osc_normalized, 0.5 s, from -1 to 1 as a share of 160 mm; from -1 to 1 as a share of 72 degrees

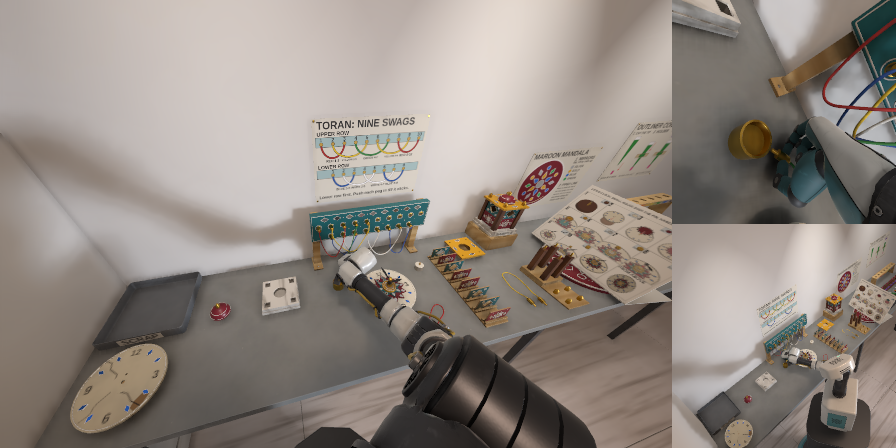R 464 -555 5, -4 -27 -96, 99 -14 -1, 1, tips 18 35 106, 19 57 108, 6 45 63, -10 43 56, -22 42 51. Base. Head -45 35. Camera 57 -68 717, 58 -58 -58, -71 -71 0

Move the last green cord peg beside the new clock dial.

[0.000, 0.010, -0.025, 0.000, 0.000, 0.000, 0.99, -0.006, -0.030, 0.012, -0.009, 0.031, 0.019, 0.000, 0.000, 0.007, 0.000, 0.000, 0.000, 0.000, 0.000, 0.000, 0.000, 0.000, 0.000, 0.000, 0.000]
